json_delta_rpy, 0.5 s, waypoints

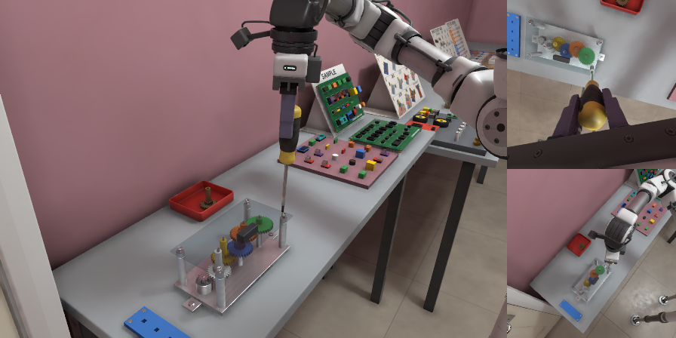R 473 297 1056, 2 2 -100, 73 -68 0, 33. Base. Camera 12 692 1275, 73 -52 -44, -58 -82 1

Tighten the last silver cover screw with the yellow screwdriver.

{"arm": {"position": {"x": 0.0, "y": 0.2, "z": -7.9}, "rotation": {"roll": 0.1, "pitch": 0.0, "yaw": -12.0}, "grip": 0.21}}
